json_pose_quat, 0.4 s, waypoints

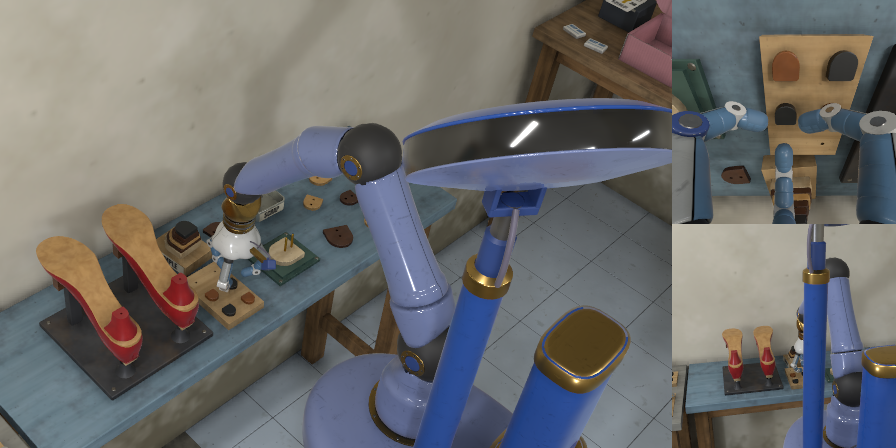R 506 18 41, 7 0 -100, 53 85 3, 32, tips 0 -25 133, 20 12 132, -20 12 132. Base. Camera -392 917 1373, 44 -59 -68, -73 -67 12
{"arm": {"position": [0.506, 0.018, 0.041], "rotation": [0.033, 0.274, 0.961, 0.008], "gripper": 0.032, "thumb": [0.000, -0.025, 0.133], "index": [0.020, 0.012, 0.132], "middle": [-0.020, 0.012, 0.132]}, "base": [0.000, 0.000, 0.000]}

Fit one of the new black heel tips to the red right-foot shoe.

{"arm": {"position": [0.505, 0.019, 0.019], "rotation": [0.037, 0.274, 0.961, 0.011], "gripper": 0.017, "thumb": [0.000, -0.017, 0.133], "index": [0.013, 0.007, 0.133], "middle": [-0.014, 0.008, 0.133]}}
